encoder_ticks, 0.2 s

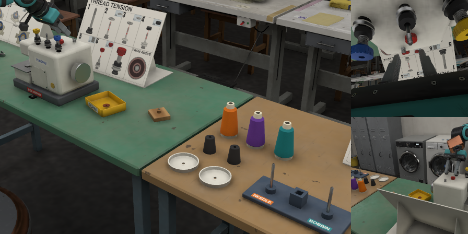R joints 32 -22 116 13 48 -21, 511 -238 238, 61 -19 -77, 29 96 0, 40. Camera -930 -1293 819, 81 34 -47, 39 -92 0
2412,1798,3372,2195,2592,1814,40

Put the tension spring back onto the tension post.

2422,1835,3346,2206,2581,1797,40
